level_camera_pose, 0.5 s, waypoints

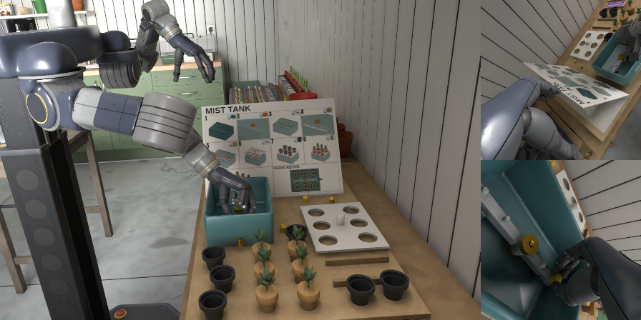R -37 490 838, 3 91 -42, 100 0 7, 8, tips 14 35 124, 24 57 125, 6 59 125, -10 43 56, -22 42 51. L -167 198 1229, 0 100 0, -92 0 40, 96, tips 15 12 123, 21 -106 124, 4 -106 125, -13 -107 122, -28 -104 102. Base. Camera 560, -2 37 93, 100 6 0
R491622460503591458600500507008t500500500i500500500m500500500r500500500l500500500 L458550557500600500408500540096t500500500i500500500m500500500r500500500l500500500 B500500500

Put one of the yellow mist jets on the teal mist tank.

R491623459503591458600500507011t500498500i500502500m500501500
